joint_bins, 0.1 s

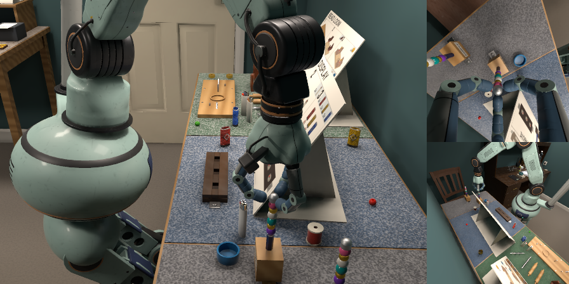R joints 69 28 98 11 52 -171, 169 -479 152, 0 0 -100, -9 100 0, 22, tips 0 -19 133, 17 9 133, -16 9 133. Torso joints 248. Base. Camera -106 -951 548, 30 83 -47, 94 -34 0

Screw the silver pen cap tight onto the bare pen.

128 128 128 128 128 128 28 128 133 128 124 126 128 132 126 128 128 128 128 128
